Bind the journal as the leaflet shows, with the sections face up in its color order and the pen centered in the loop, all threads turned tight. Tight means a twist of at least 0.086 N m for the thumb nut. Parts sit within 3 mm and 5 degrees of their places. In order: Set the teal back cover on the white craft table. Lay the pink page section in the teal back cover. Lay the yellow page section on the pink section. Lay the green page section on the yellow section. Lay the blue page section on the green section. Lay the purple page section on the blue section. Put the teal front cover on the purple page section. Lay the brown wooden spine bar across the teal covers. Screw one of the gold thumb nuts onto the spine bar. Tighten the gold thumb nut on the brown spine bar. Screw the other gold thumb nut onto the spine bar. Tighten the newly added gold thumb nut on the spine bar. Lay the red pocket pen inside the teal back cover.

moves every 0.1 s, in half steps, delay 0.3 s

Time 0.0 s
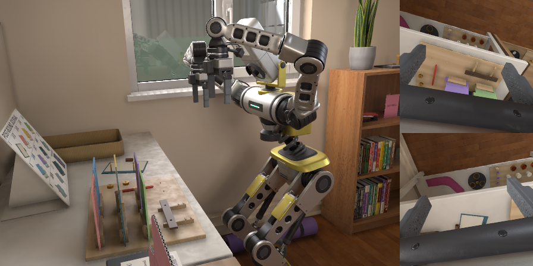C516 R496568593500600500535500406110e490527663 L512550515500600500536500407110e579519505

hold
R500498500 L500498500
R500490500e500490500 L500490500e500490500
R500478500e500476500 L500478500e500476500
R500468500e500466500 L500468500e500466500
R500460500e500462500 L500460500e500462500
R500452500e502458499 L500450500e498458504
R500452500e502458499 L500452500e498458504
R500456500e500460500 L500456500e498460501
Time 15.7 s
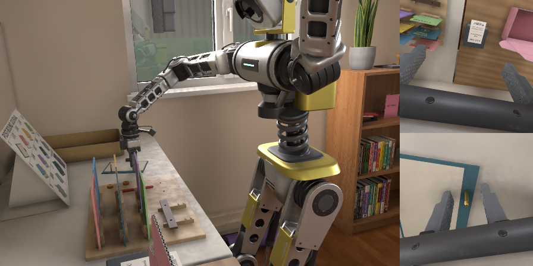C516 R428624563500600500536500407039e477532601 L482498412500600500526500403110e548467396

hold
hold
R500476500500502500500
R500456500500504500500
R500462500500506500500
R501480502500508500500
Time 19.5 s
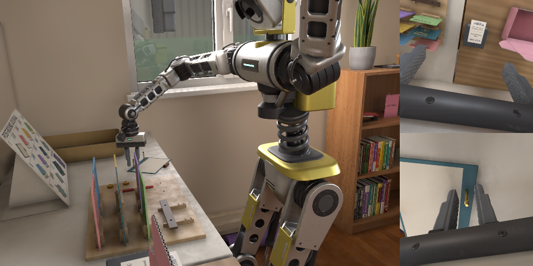C516 R426624572500600500400500498030e479531603 L482498412500600500526500403110e548467396

R500468500
R499436496
R497424478494498499500
R495430453491494497500
R493444421488494496500e481484482
R491454396484494498500e466486467
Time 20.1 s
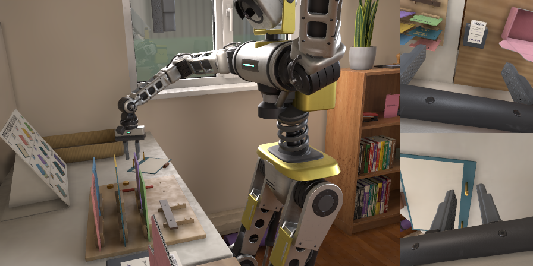C516 R426612570500600498400500497030e481528606 L482498412500600500526500403110e548467396

R493458387483492497500
R493454387483492497500
R493450387483492497500
R496450388483492497500
R497448390482492498500
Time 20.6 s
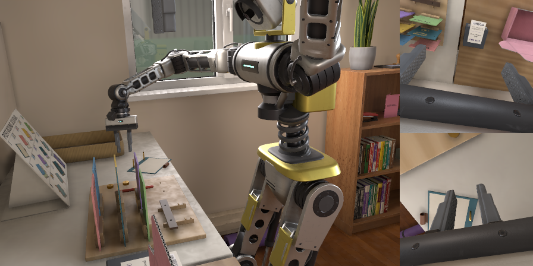C516 R424600546503599486400502491030e476525600 L482498412500600500526500403110e548468396

R499446388482492498500
R501446389481492496500
R503448388481492496500e474490443
R508456387482492498500e477490439
R510462384482492498500e479496435
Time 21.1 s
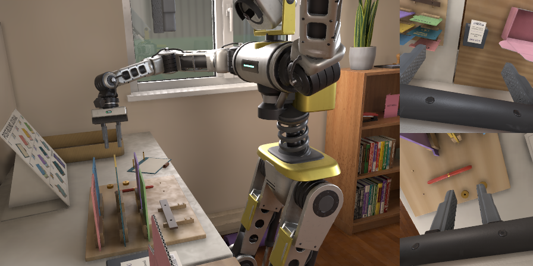C516 R423584512509595468402503482030e465523583 L482498412500600500526500403110e548468396

R512472382482492498500
R512480382482494498500
R513490384484496498500
R511494385487498499500
R509496389487498499500
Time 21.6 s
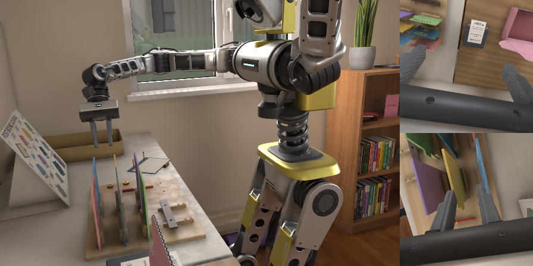C516 R425574480514588454403502475030e459523564 L482498412500600500526500403110e548467396

R508494395490498499500
R505492416493500500500
R503492438
R501496468
R499498491498500501500
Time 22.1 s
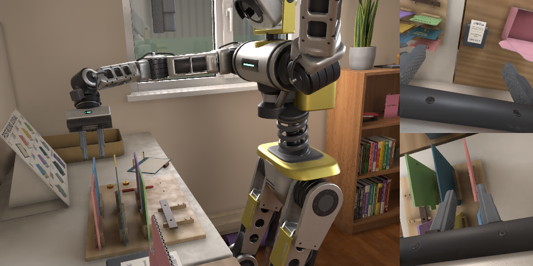C516 R428573451516582446404501472030e459525540 L482498412500600500526500403110e548467396

hold
hold
R503522491
R505542482
R507552478
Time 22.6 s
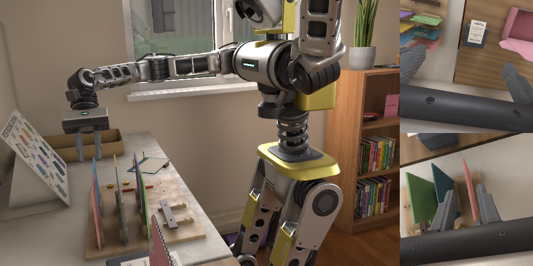C516 R428572447516582445404500473030e460525536 L482498412500600500526500403110e548467396

R505550478
R506546480500502500500
R506538484
R502520492
R499506498
